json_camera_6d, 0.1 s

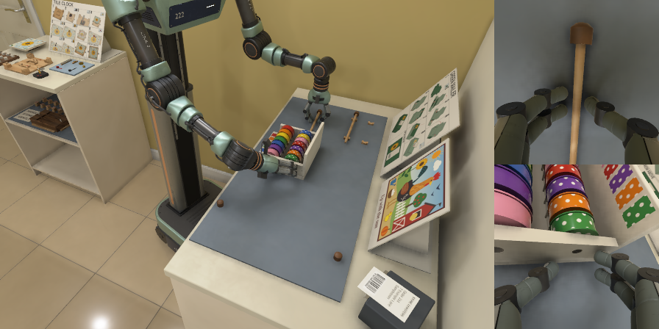R 132 24 1102, 69 22 69, 72 -5 -70, 41, tips 0 -30 146, 12 28 146, -12 29 147. L 293 -193 1381, 1 74 68, 92 25 -29, 19, tips 0 18 145, 12 -18 147, -12 -18 146. Base. Camera 782, 0 -76 -66
{"right": {"position": [0.132, 0.024, 1.102], "rotation": [0.115, -0.975, 0.191, 0.716, -0.052, -0.696], "gripper": 0.041, "thumb": [0.000, -0.030, 0.146], "index": [0.012, 0.028, 0.146], "middle": [-0.012, 0.029, 0.147]}, "left": {"position": [0.293, -0.193, 1.381], "rotation": [0.384, -0.628, 0.677, 0.923, 0.251, -0.290], "gripper": 0.019, "thumb": [0.000, 0.018, 0.145], "index": [0.012, -0.018, 0.147], "middle": [-0.012, -0.018, 0.146]}, "base": [0.000, 0.000, 0.000]}

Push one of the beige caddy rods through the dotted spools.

{"right": {"position": [0.133, 0.024, 1.102], "rotation": [0.115, -0.975, 0.191, 0.717, -0.051, -0.696], "gripper": 0.042, "thumb": [0.000, -0.030, 0.146], "index": [0.012, 0.028, 0.146], "middle": [-0.012, 0.029, 0.147]}, "left": {"position": [0.292, -0.191, 1.383], "rotation": [0.383, -0.628, 0.677, 0.924, 0.253, -0.288], "gripper": 0.012, "thumb": [0.000, 0.014, 0.145], "index": [0.012, -0.013, 0.147], "middle": [-0.012, -0.015, 0.147]}, "base": [0.000, 0.000, 0.000]}
